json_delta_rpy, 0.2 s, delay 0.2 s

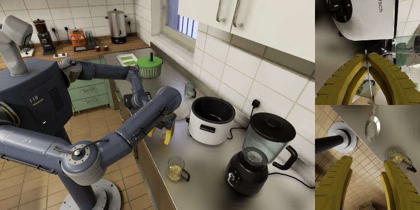R 619 55 199, -14 5 -99, 97 -17 -15, 63. L 652 261 130, 94 -16 -30, 29 -8 95, 1. Camera 759 -474 802, -22 76 -61, 96 28 0

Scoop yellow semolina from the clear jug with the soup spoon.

{"right": {"position": {"x": -16.6, "y": -48.8, "z": 7.2}, "rotation": {"roll": -0.1, "pitch": -5.9, "yaw": -0.1}}, "left": {"position": {"x": 5.7, "y": -18.8, "z": 29.8}, "rotation": {"roll": 9.9, "pitch": -3.9, "yaw": -1.7}, "grip": 0.00}}
